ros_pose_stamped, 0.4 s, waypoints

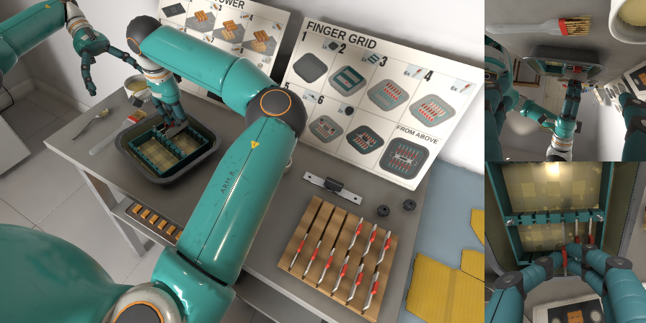R 542 -25 83, 12 -2 -99, 45 89 3, 1, tips 0 -10 145, 12 8 146, -12 8 146. L 604 165 123, -41 -77 -49, 90 -44 -6, 126, tips 0 75 146, 12 -73 146, -12 -73 146. Camera 68 -328 594, 61 15 -78, 29 -96 4
right_pose: {position: {x: 0.5422, y: -0.0249, z: 0.0835}, orientation: {x: 0.230, y: 0.971, z: 0.002, w: 0.062}}
right_gripper: {position: 0.0012}
right_thumb: {thumb_x: 0.0000, thumb_y: -0.0102, thumb_z: 0.1448}
right_index: {index_x: 0.0115, index_y: 0.0082, index_z: 0.1459}
right_middle: {middle_x: -0.0115, middle_y: 0.0080, middle_z: 0.1464}
left_pose: {position: {x: 0.6043, y: 0.1645, z: 0.1229}, orientation: {x: 0.725, y: 0.467, z: -0.443, w: 0.247}}
left_gripper: {position: 0.1261}
left_thumb: {thumb_x: 0.0000, thumb_y: 0.0746, thumb_z: 0.1457}
left_index: {index_x: 0.0115, index_y: -0.0731, index_z: 0.1464}
left_middle: {middle_x: -0.0115, middle_y: -0.0726, middle_z: 0.1463}

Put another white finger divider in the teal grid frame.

right_pose: {position: {x: 0.5404, y: -0.0241, z: 0.0779}, orientation: {x: 0.230, y: 0.972, z: 0.005, w: 0.049}}
right_gripper: {position: 0.0002}
right_thumb: {thumb_x: 0.0000, thumb_y: -0.0007, thumb_z: 0.1409}
right_index: {index_x: 0.0115, index_y: 0.0016, index_z: 0.1429}
right_middle: {middle_x: -0.0115, middle_y: 0.0004, middle_z: 0.1431}
left_pose: {position: {x: 0.6042, y: 0.1644, z: 0.1230}, orientation: {x: 0.725, y: 0.467, z: -0.443, w: 0.247}}
left_thumb: {thumb_x: 0.0000, thumb_y: 0.0747, thumb_z: 0.1458}
left_index: {index_x: 0.0115, index_y: -0.0733, index_z: 0.1462}
left_middle: {middle_x: -0.0115, middle_y: -0.0727, middle_z: 0.1463}
